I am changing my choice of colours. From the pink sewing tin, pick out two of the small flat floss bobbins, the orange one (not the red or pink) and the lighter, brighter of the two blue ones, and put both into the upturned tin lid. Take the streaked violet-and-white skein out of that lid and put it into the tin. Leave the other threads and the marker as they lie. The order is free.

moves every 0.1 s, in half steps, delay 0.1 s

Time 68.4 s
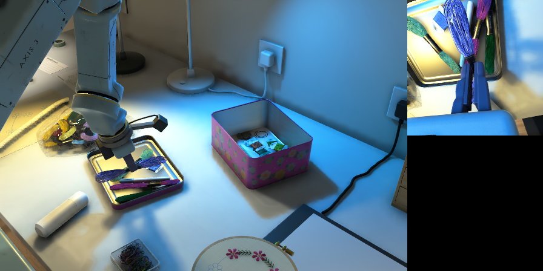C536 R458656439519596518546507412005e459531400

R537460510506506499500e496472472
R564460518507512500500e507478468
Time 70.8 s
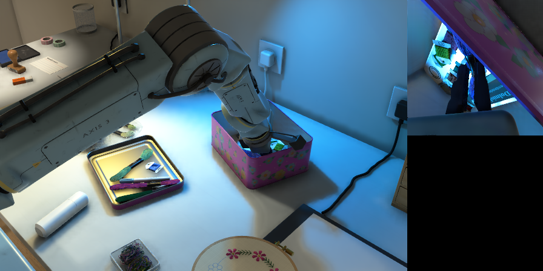C536 R535668462533589531481539410019e491567392

R500500500
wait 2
R499486502500510507500
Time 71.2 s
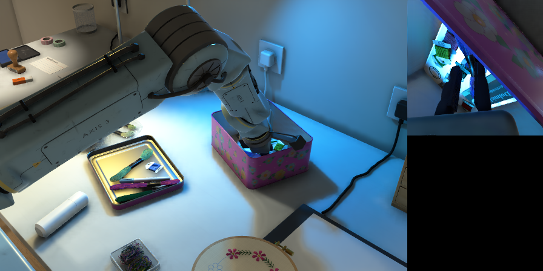C536 R535668462533589531481539410020e491567392

R496470505498520516518
R491462508496528522500
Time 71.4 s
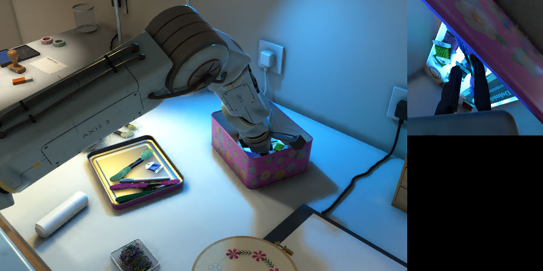C536 R535666462531590529475538411020e492566391

R486464515492536527500
R480468527490544530500
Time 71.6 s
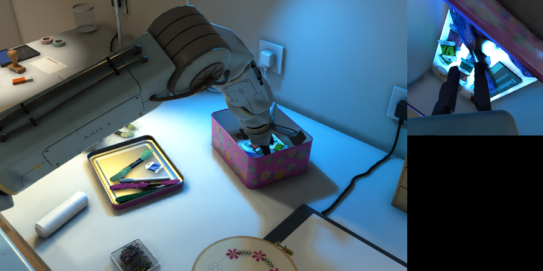C536 R534662463526594524462533414033e492567391

R475476534489546532500
R474482535488544529500
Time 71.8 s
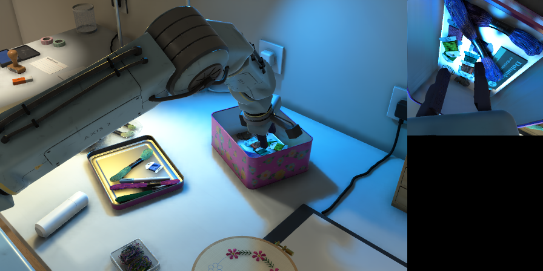C536 R532658466518597517444524421038e490569395

R474490535488540523500
R479496532490532517500
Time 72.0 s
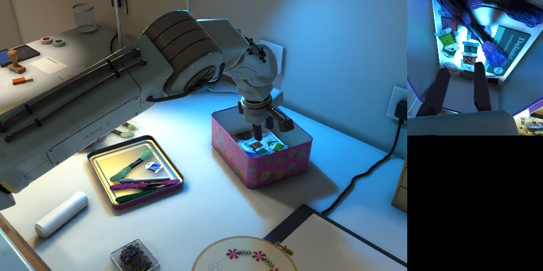C536 R529656470510599510430514430038e487573401

R484504525490524513500
R492504514495514506500
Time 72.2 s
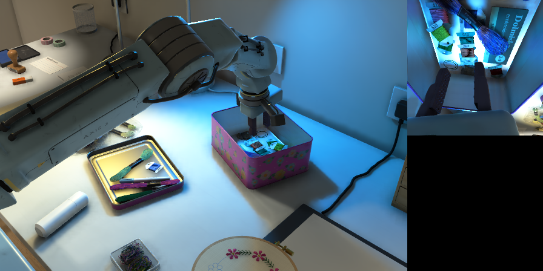C536 R526656473505600506422507438038e485578405

hold
hold
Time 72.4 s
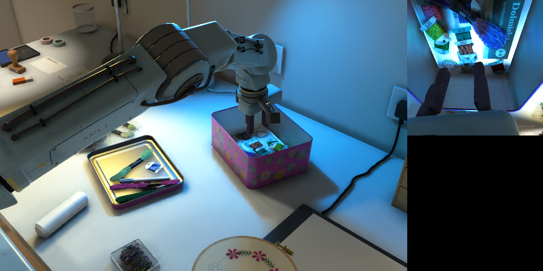C536 R526657475503600504419505441038e485578406

hold
R500518500
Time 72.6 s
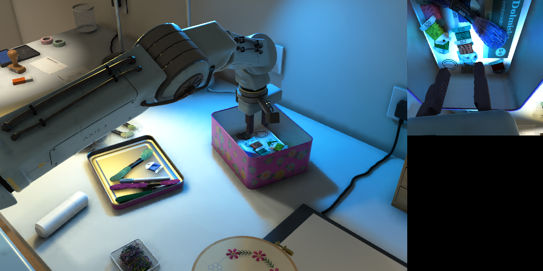C536 R526657475503600504419505441038e485578406

R503534500
R503542500
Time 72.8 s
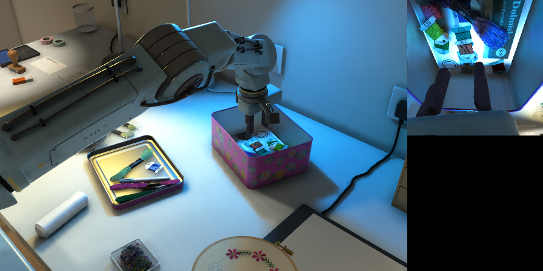C536 R526659474503600504419505441038e485581407

R503540500
R502536501
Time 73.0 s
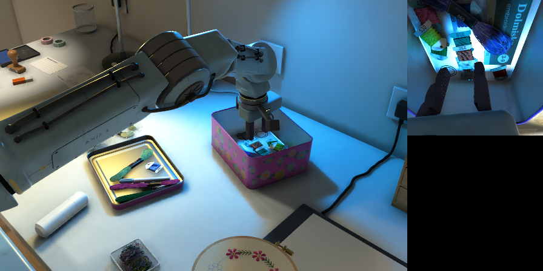C536 R526664474503600504419505441038e485584407

R502530501
R500522500
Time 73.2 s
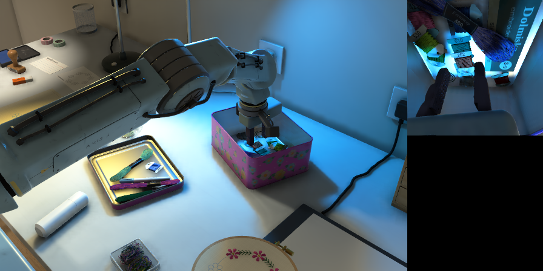C536 R526668475503600504419505441038e485587408

R500516500
R500510500
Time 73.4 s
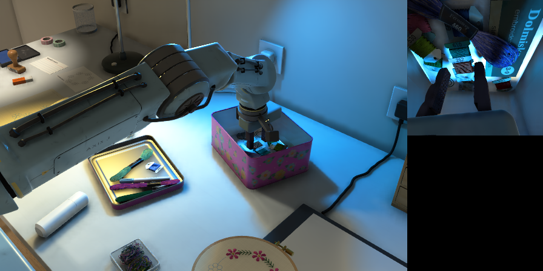C536 R526670475503600504419505441038e485588408

hold
hold
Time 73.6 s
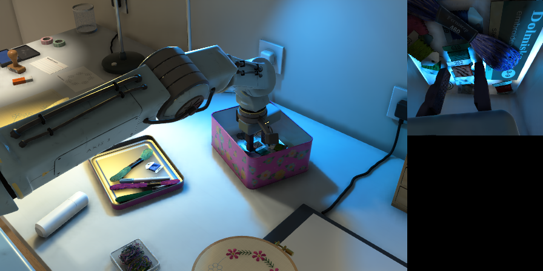C536 R526671475503600504419505441038e485589408

R500500500500500500482
hold
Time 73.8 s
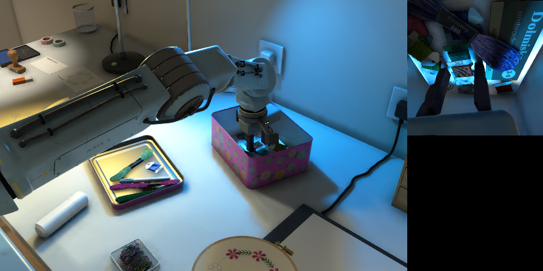C536 R526671475503600504419505441037e485589408

hold
hold
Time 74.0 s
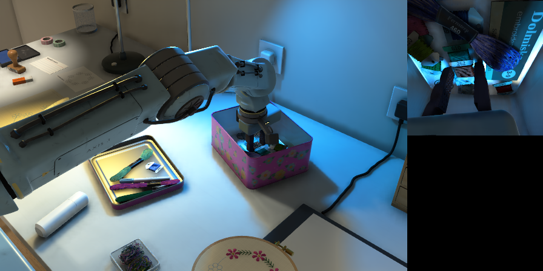C536 R526671475503600504419505441031e485589408

hold
hold
